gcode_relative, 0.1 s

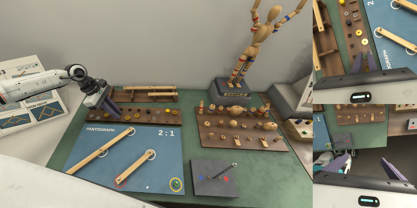R 280 -342 300, 0 0 -100, 0 -100 0, 128. L 454 310 38, 4 -40 -91, -99 -11 0, 18. Base. Head 16 50. Camera 144 21 565, 62 18 -76, 28 -96 0

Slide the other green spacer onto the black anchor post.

T2 G91 G1 X-0.5 Y-0.1 Z10.5 A0.0 B0.0 C0.0 S0.3
